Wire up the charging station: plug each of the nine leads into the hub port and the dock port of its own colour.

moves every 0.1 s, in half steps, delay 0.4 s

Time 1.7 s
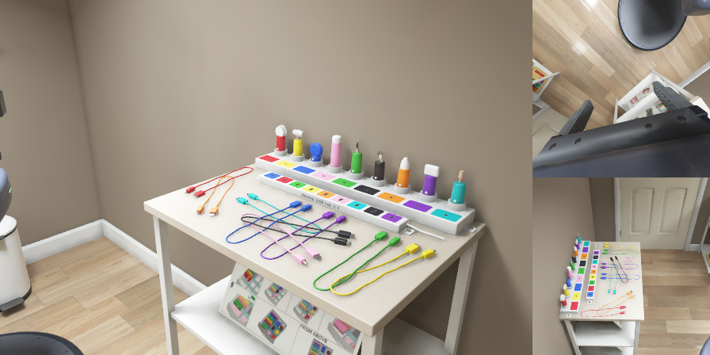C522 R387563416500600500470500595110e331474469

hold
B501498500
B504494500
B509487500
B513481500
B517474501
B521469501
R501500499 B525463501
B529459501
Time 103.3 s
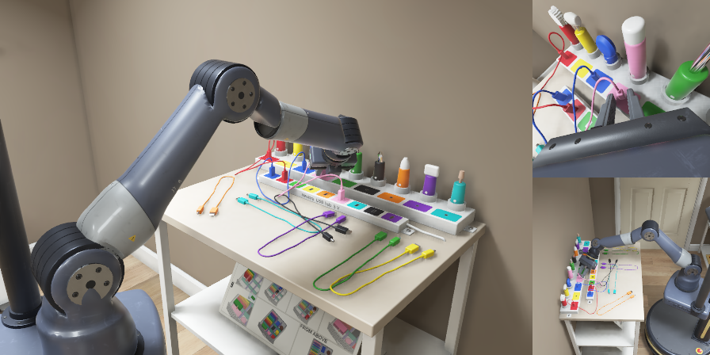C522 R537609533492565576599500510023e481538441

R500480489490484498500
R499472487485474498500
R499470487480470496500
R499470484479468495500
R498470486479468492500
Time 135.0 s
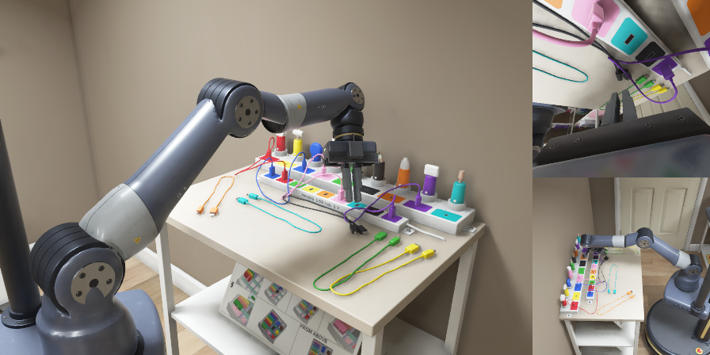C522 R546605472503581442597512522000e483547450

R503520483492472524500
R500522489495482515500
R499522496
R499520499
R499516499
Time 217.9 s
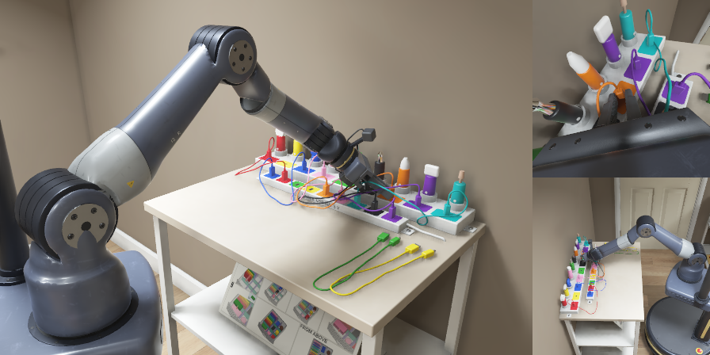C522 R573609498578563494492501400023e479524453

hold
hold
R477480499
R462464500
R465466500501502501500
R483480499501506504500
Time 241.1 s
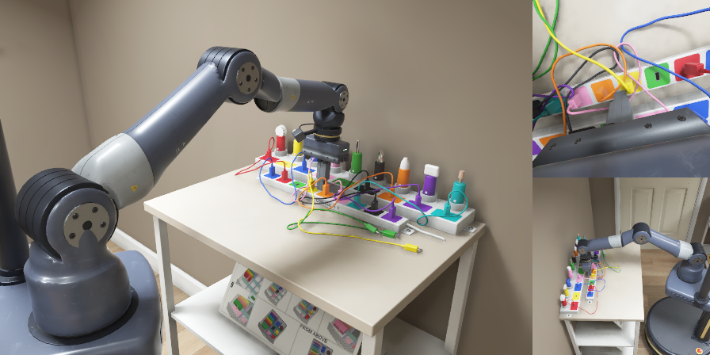C522 R534613516494600495428499569000e481534459

R488494508
R496490501
R500484497
R502480496501500499517
R500484497
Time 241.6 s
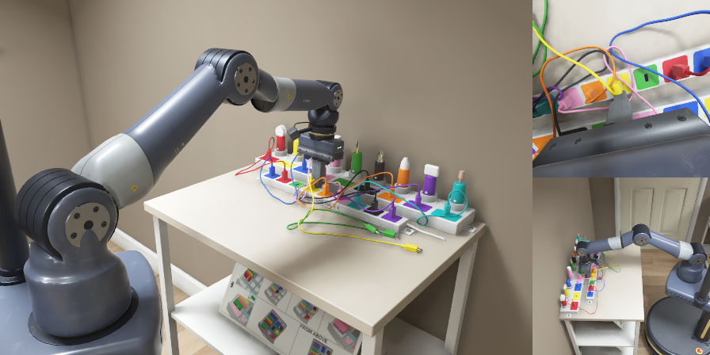C522 R530613519495600495428499569000e480535461

R499492496
hold
hold
R496498496
R495498494
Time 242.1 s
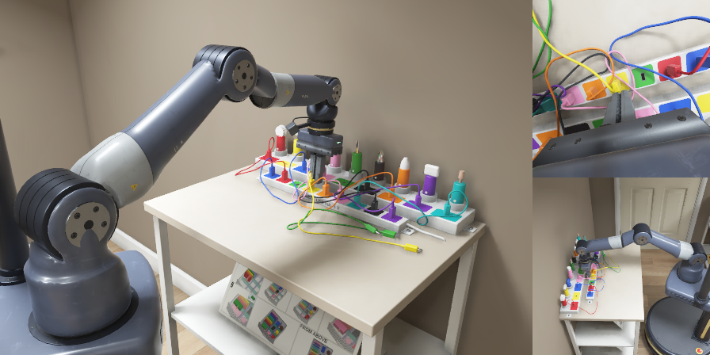C522 R530610519495600496428500569017e479533460

R489498488
R485498484
R485498484
R488498487
hold
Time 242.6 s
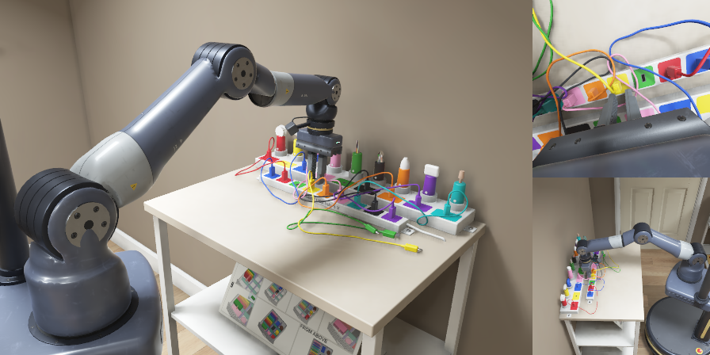C522 R530610519495600496428500569017e478531459

hold
hold
R497500494499500501500
R495500491499500501483
R496498493
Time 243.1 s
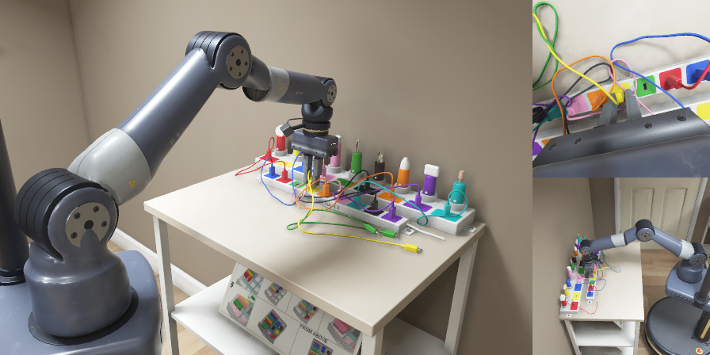C522 R527610516495600496428499569017e477527458

hold
hold
R499498496
R499502496
R499510496
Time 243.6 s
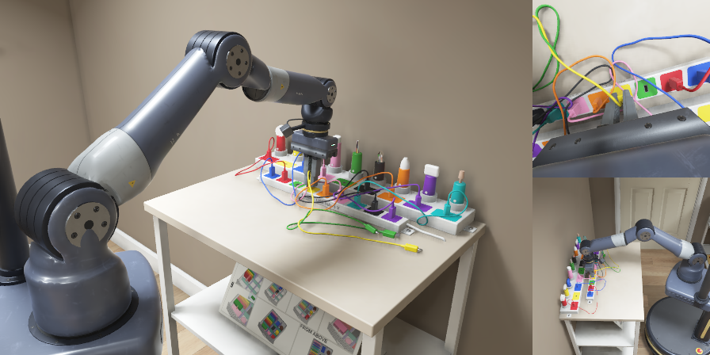C522 R526610515495600495428499569009e477527457

R499518496
R499526496
R499528496
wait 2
R499514496
R499502496499500501512
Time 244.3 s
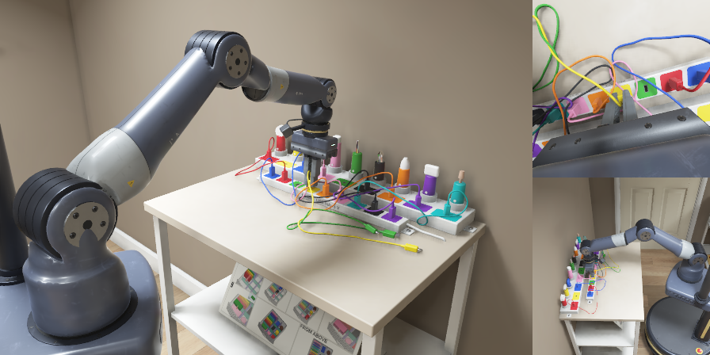C522 R526611515495600496428499569009e477527458

R499498496
hold
hold
hold
hold
hold
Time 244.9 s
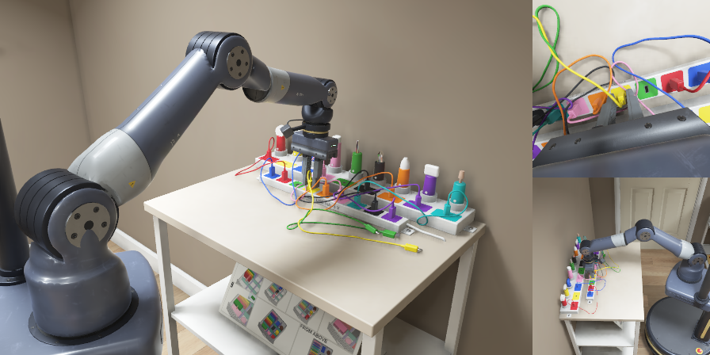C522 R526611515494600495428499569021e477527457

hold
hold
hold
hold
hold
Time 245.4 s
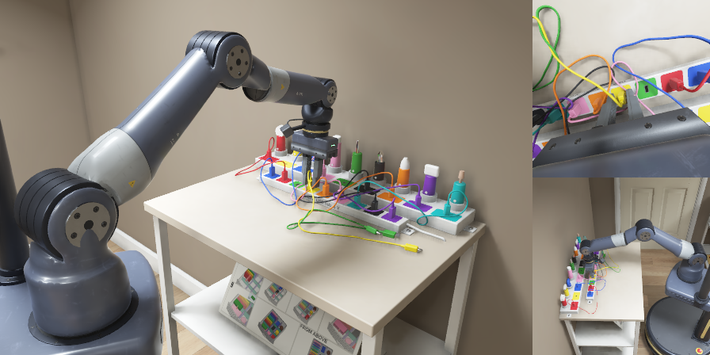C522 R526611515494600495428499569021e477527457

hold
R500470500
R501442501
R503420503
R504416502
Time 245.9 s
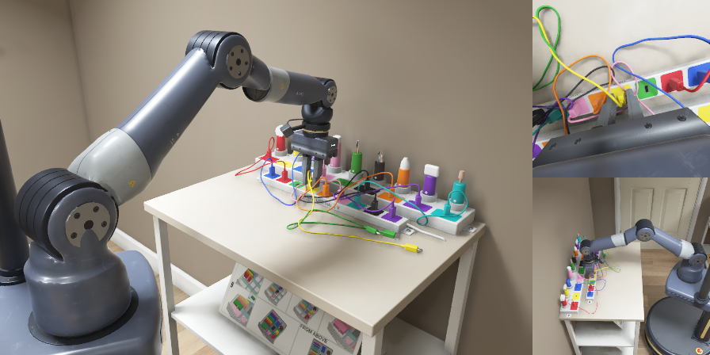C522 R526610515494600495428499569021e477527457

R504436496501502499500
R506470489501508499500
R511486476502518496500
R515492464503528494497
R517494457505532493500
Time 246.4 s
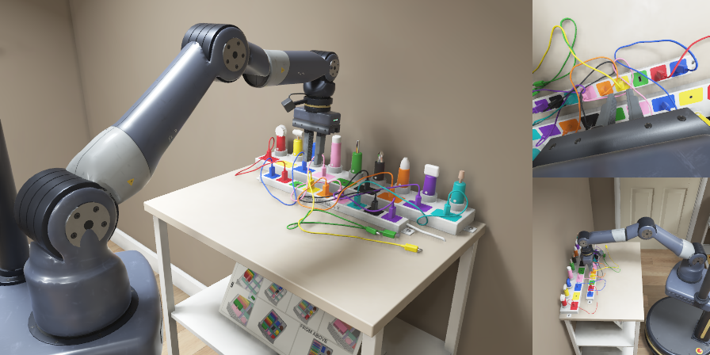C522 R528592515495600496429499570021e476523455

R519498458503534492500
R517500460502534490500
R519502458502534490500
R519502458500534489500
R519504458499536490500
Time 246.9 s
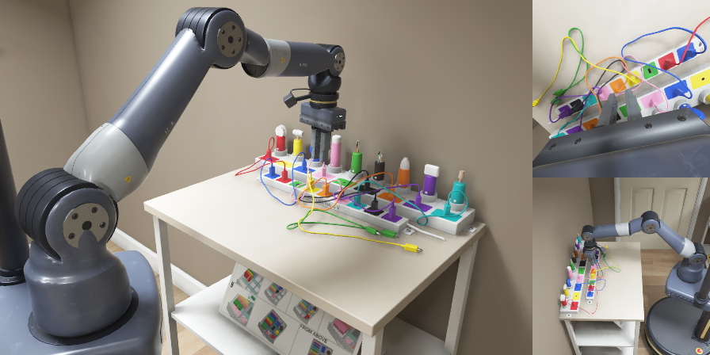C522 R532591506500600499451501587018e475515449

R519506458498536489500
R519506458498534489500
R517506460496532487500
R517506460495532486500
R517508460493532487500
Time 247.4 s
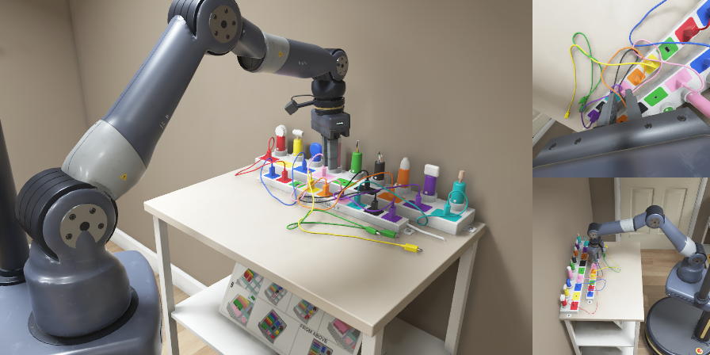C522 R537593496508600497479505598018e473510443

R517506457493534487500
R519504458492534486500
R519504458491532487500
R517504460488532487500
R519502458488532487500
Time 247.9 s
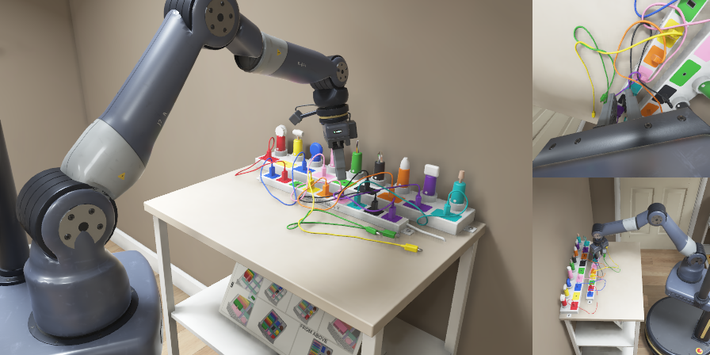C522 R542595486518598488511510599018e473508441

R517502460488532487500
R517506460485532487500
R517514462485532487500
R514520468485530487500
R508518479488524490500
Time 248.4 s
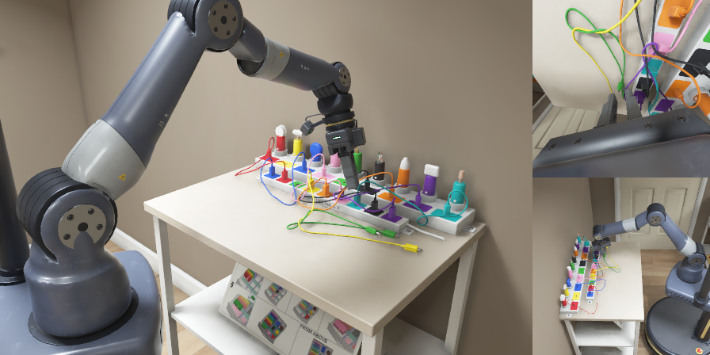C522 R547596475524593472541517589018e475509441

R500514492490516493500
hold
R499502499499504499500
hold
hold
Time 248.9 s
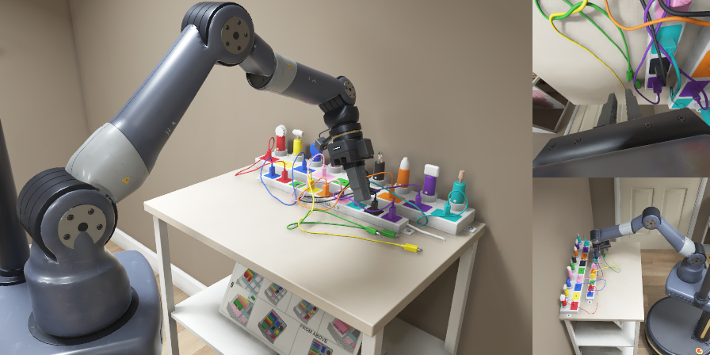C522 R550601468524586455564522574018e479516445

hold
R505516476492492494500
R513532458486486488500
R512536469489490491500
R507530493
R512522516
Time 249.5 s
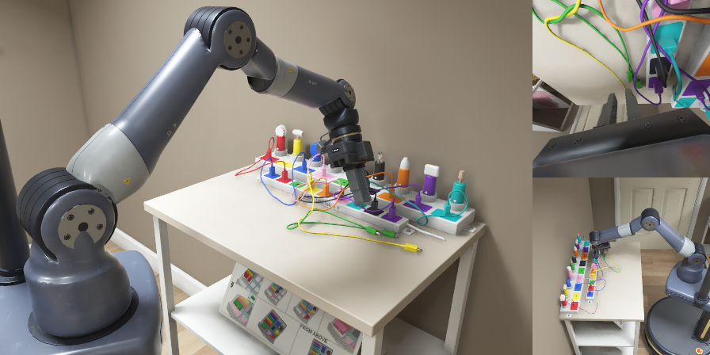C522 R551603467526584452564522574018e479516445

R519512526
R514522517
R503532503
R500528497
R499518499
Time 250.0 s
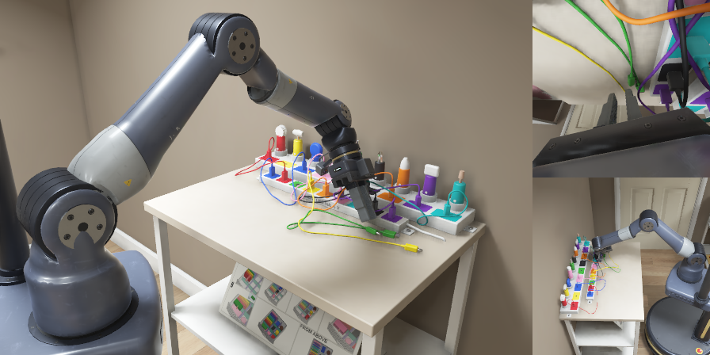C522 R555610467531580449562524575018e482522448

hold
R495512494500500503482
R497506494
hold
hold
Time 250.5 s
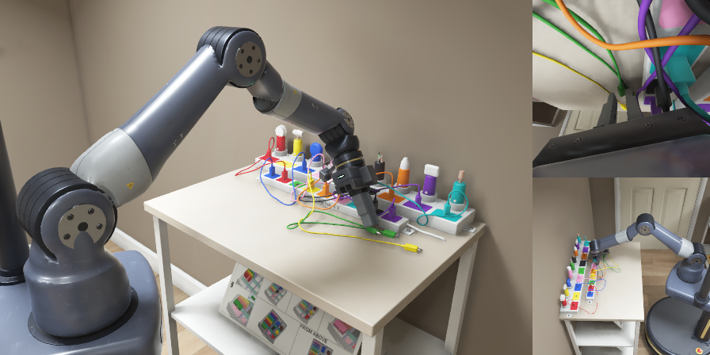C522 R556615468532581450562523575018e483525450

R499496493
R502490487
R507478475499500499500
R513466458
R515462451
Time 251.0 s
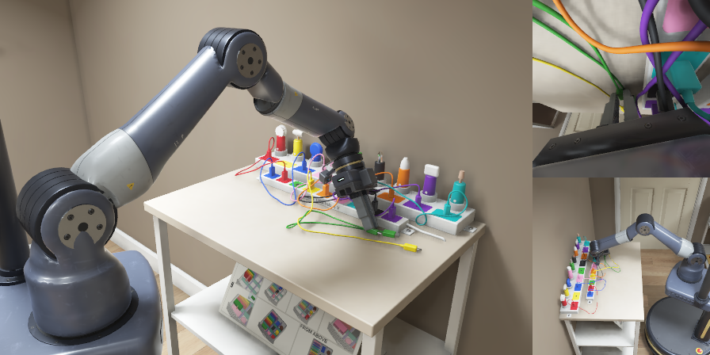C522 R556616467531581450562523575011e484525449

R514466454
R510476469
R503486483
hold
hold
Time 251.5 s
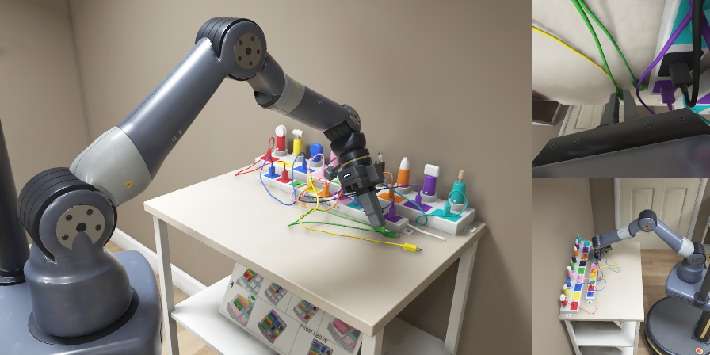C522 R558610459531581450562523575011e483519443

R499500499
R500494497
R500482494501502501500
R502464496508508506500
R500450503514514512500
R494444514519520515500
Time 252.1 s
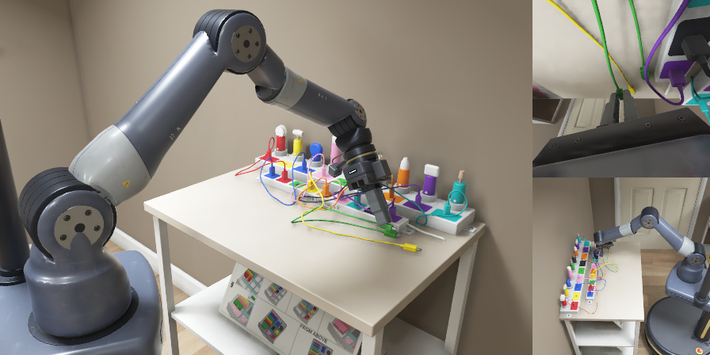C522 R559607456531581450562523575011e483517442

R485446528522522515500
R476454539522522515500
R469466546522522515500
R463474545523520516500
R456480541525520515500
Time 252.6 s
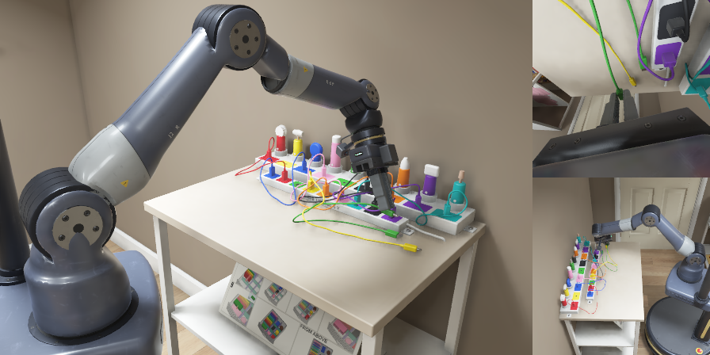C522 R559596458518588456568521570011e483515438

R450484541526522514500
R449490542526522514500
R452492542528520512500
R452496542528520512500
R457496548529520511500
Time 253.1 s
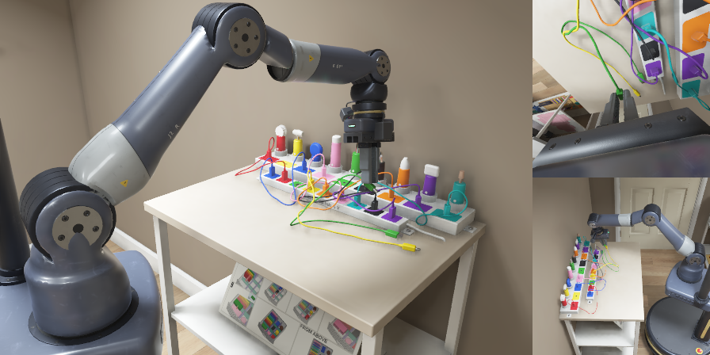C522 R548589471497597478579516559011e482513437

R465498554529518511500
R477498557531518510500
R488498560531518510500
R499500561531518510500
R508502561531518507500
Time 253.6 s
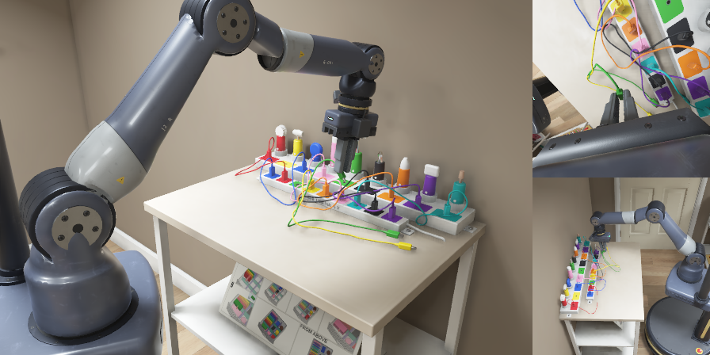C522 R537588483486599502587512548011e479509435

R513504559531518507500
R519508559532518505500
R523512557532518505500
R528514553534518504500
R531520551534516504500
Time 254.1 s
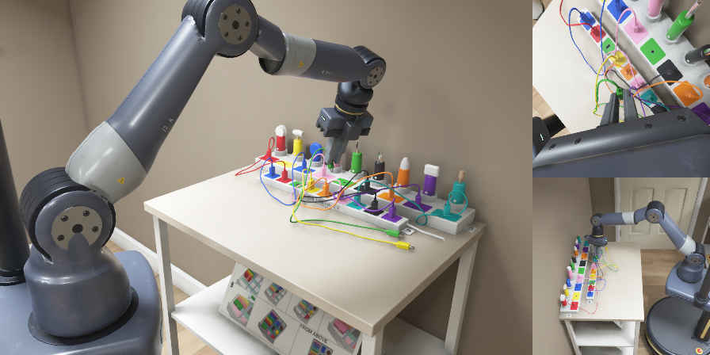C522 R536588499481593532593507536011e481511436

R532528546535516503500
R528534539535516503500
R523542531534516501500
R515540519530514500500
R508530506521510499500
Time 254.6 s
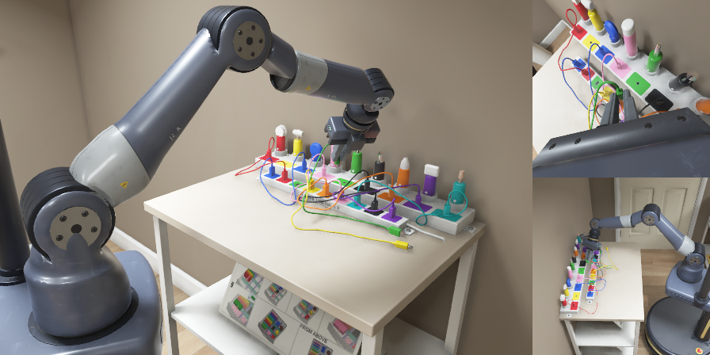C522 R545594516484575564598502521011e488519437

R503516500514506501500
R499508499
R499502499503502500500
R499498499
hold
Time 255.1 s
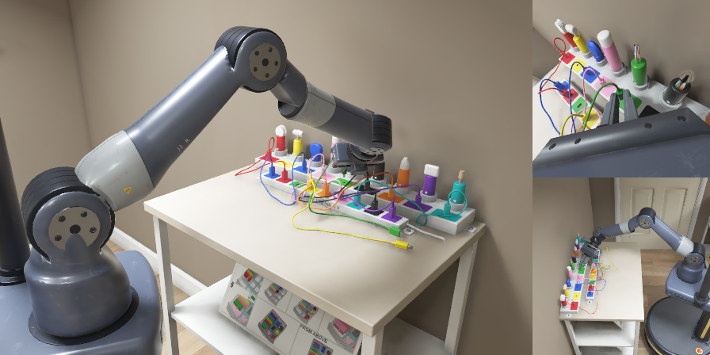C522 R549603521492558581599500511011e492525438

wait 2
R499500499
R500502500500500497500
R500506500
R497506500
R497508497
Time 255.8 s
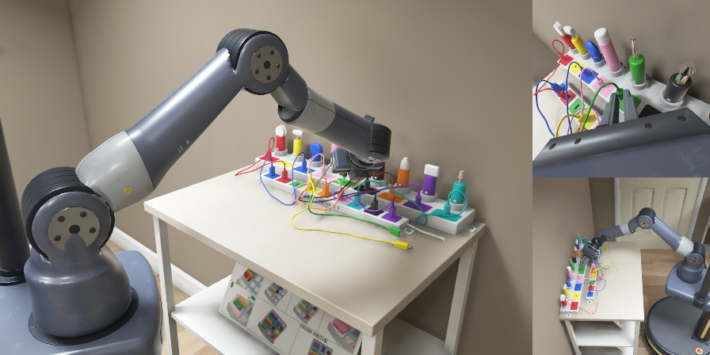C522 R549603521492557582600499510011e492525438

R497512497
R499518499
R497524497
R497530497
R496532498
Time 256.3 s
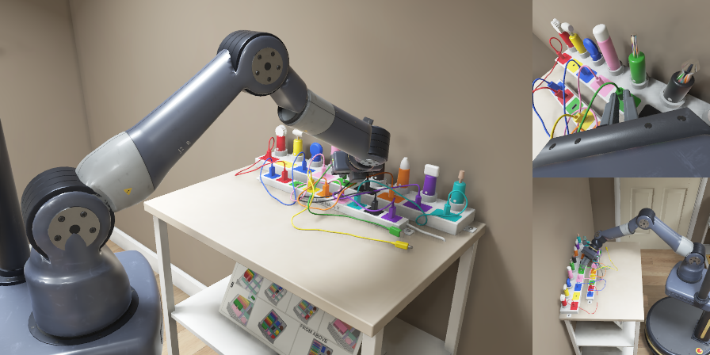C522 R549606521493557582600498510011e493526438

R496530498496500501500
hold
hold
hold
R497514500
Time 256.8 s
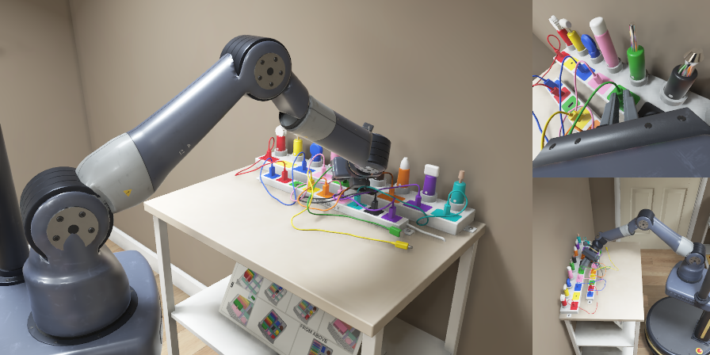C522 R549608521493555583599498510011e494528438

R496500501493500501513
R496498501
hold
hold
R500496497
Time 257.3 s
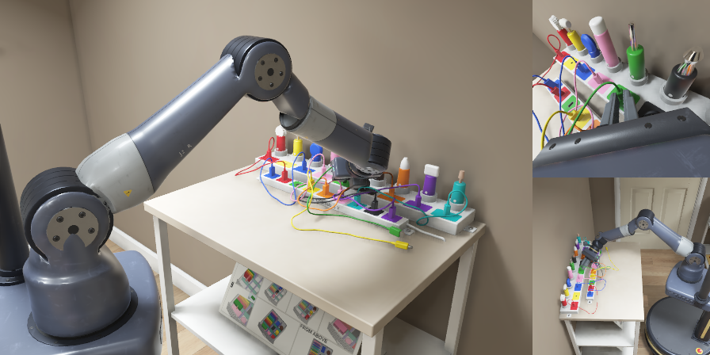C522 R549608521492557582599499510020e494527438

hold
hold
hold
R501482477
R502466458500500500492
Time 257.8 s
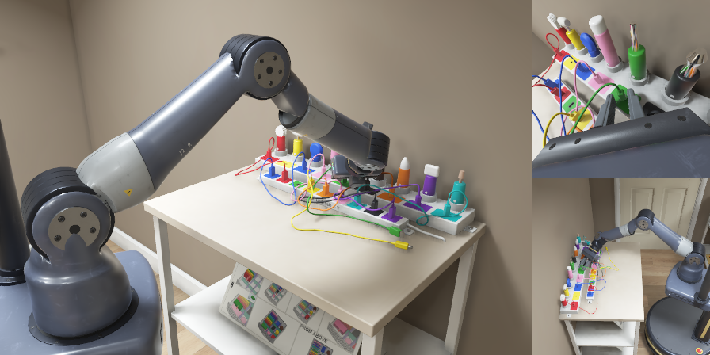C522 R549608521493558581600499510024e493527438

R503460459
R505460470494498500500
R507442472482494498500
R508422465469492496500
R513414458465490494500
R519422450462490494500
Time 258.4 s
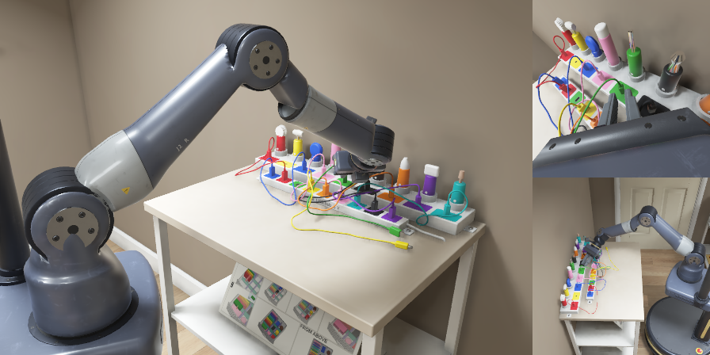C522 R550601515493558581600499510016e492521434

R525438436462490494500
R530456423462488492500
R533476415462488492500
R532492413464488490500
R533502409464486490500
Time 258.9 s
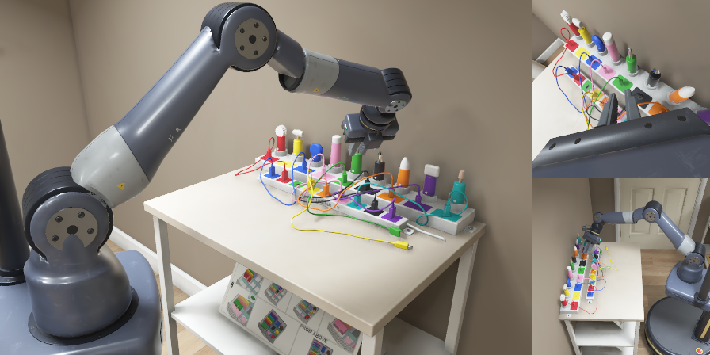C522 R554581502490582557598499519016e487514431

R533508412464486490500
R530528418465486489500
R527548426467482487500
R521566440468480486500
R516578455471478486500
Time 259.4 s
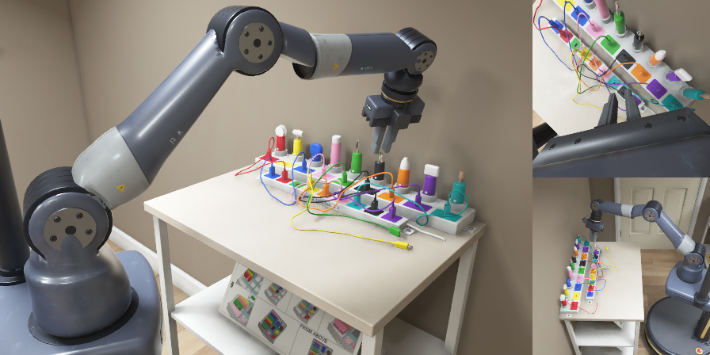C522 R563578478493597525595499530016e491517429

R508584468474474486500
R505580479478472488500
R502560487486474491500
R500538494493482495500
R499518496497490497500
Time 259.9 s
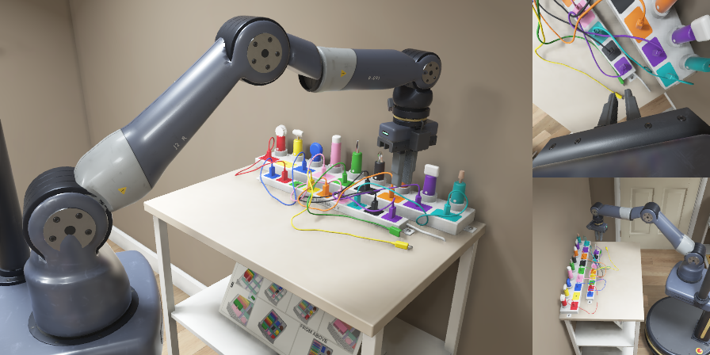C522 R569597464503600496588499548016e493521431

R499508499499496499500
hold
R499500499500498500500
R499498499
hold
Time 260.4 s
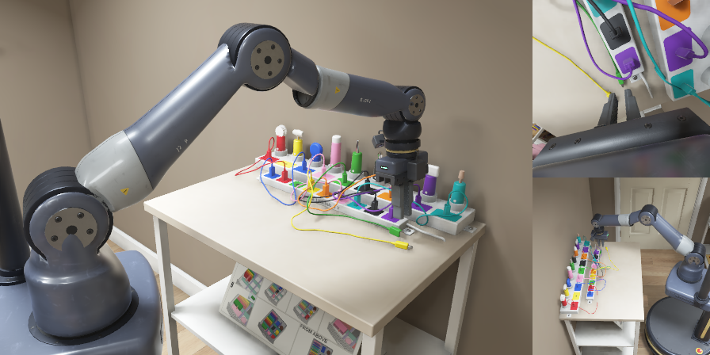C522 R570607462509599490580499561016e493522432

hold
R503520500500498500500
R504540502500496500500
R501544501
R499530501
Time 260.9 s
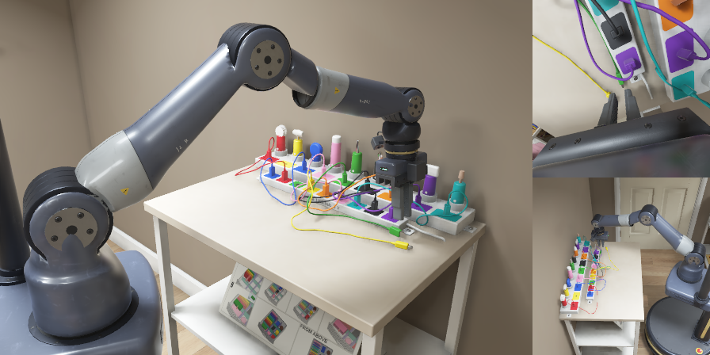C522 R570607462509599489579500561016e493522433

R497518500501500499500
R497512500
hold
R499502499
R499502499500500500484
